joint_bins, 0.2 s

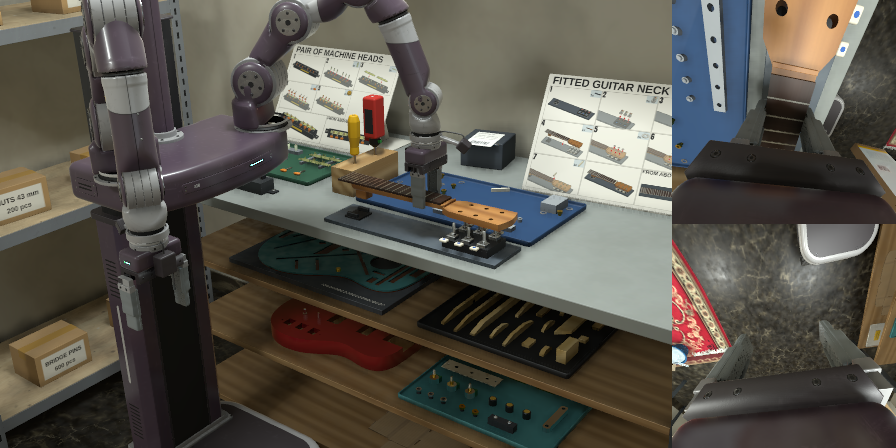R joints 32 22 28 120 0 9 -32, 301 -337 86, 0 0 -100, 0 100 0, 94. L joints 24 35 17 107 0 21 155, 398 340 88, 0 0 -100, -1 -100 0, 48. Torso joints 748. Base. Camera 1371 -1118 767, -60 70 -39, 77 63 -5

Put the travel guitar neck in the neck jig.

128 128 128 128 128 128 128 255 124 126 132 134 127 119 135 87 128 128 128 128
